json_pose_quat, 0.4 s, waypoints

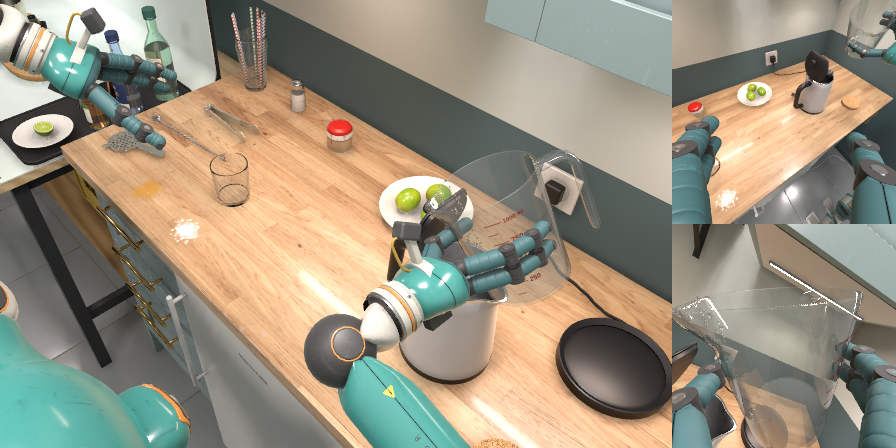R 548 -189 376, 99 -8 8, -11 -85 51, 104, tips 0 -62 146, 12 60 147, -12 59 147. L 377 258 409, 66 -47 -58, -58 -81 0, 126, tips 0 75 146, 12 -74 146, -12 -74 147. Camera 89 -407 847, 49 53 -69, 73 -68 0
{"right": {"position": [0.548, -0.189, 0.376], "rotation": [0.223, 0.660, 0.156, 0.701], "gripper": 0.104, "thumb": [0.000, -0.062, 0.146], "index": [0.012, 0.060, 0.147], "middle": [-0.012, 0.059, 0.147]}, "left": {"position": [0.377, 0.258, 0.409], "rotation": [0.138, 0.847, -0.271, 0.436], "gripper": 0.126, "thumb": [0.000, 0.075, 0.146], "index": [0.012, -0.074, 0.146], "middle": [-0.012, -0.074, 0.147]}}

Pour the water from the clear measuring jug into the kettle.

{"right": {"position": [0.506, -0.110, 0.409], "rotation": [0.101, 0.679, 0.227, 0.691], "gripper": 0.089, "thumb": [0.000, -0.045, 0.148], "index": [0.012, 0.049, 0.148], "middle": [-0.012, 0.048, 0.148]}, "left": {"position": [0.377, 0.259, 0.409], "thumb": [0.000, 0.075, 0.145], "middle": [-0.012, -0.074, 0.146]}}
